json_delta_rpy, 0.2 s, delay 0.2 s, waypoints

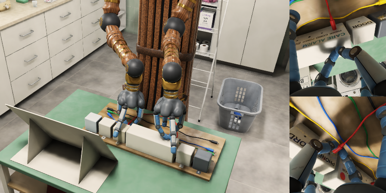R 594 -10 909, 17 -3 -99, 16 99 0, 6, tips 0 -12 178, 116 0 176, 0 13 178, -126 0 173. L 694 202 973, 20 8 -98, -36 93 1, 0, tips 0 6 178, 116 0 177, 0 -9 178, -118 0 177. Camera 1743 361 1854, -81 -21 -55, -28 96 5

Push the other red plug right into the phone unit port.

{"right": {"position": {"x": 2.9, "y": -1.4, "z": -1.8}, "rotation": {"roll": 0.4, "pitch": -0.3, "yaw": -3.7}, "grip": 0.00, "thumb": {"thumb_x": 0.0, "thumb_y": 27.0, "thumb_z": -19.2}, "index": {"index_x": -0.4, "index_y": 0.0, "index_z": 0.2}, "middle": {"middle_x": 0.0, "middle_y": -38.0, "middle_z": -31.0}, "ring": {"ring_x": -3.2, "ring_y": 0.0, "ring_z": -2.2}}, "left": {"position": {"x": -0.1, "y": -1.2, "z": -12.5}, "rotation": {"roll": -0.8, "pitch": 0.5, "yaw": -0.5}, "thumb": {"thumb_x": 0.0, "thumb_y": -6.1, "thumb_z": -3.3}, "index": {"index_x": -0.1, "index_y": 0.0, "index_z": 0.1}, "middle": {"middle_x": 0.0, "middle_y": 9.7, "middle_z": -5.2}, "ring": {"ring_x": 0.4, "ring_y": 0.0, "ring_z": 0.2}}}
